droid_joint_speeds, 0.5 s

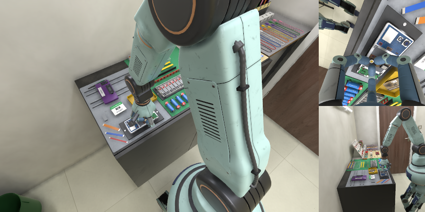R joints -3 19 130 -1 25 4, 353 20 27, -1 0 -100, 100 0 -1, 12, tips 0 -14 133, 12 7 133, -12 7 133. Torso joints 304. Camera 30 169 643, 47 -33 -82, -57 -82 0

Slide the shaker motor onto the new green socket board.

[0.00, 0.00, 0.00, 0.00, 0.00, 0.00, 0.99, 0.000, 0.010, -0.001, -0.010, -0.005, -0.001, 0.010, -0.006, 0.000, 0.000]
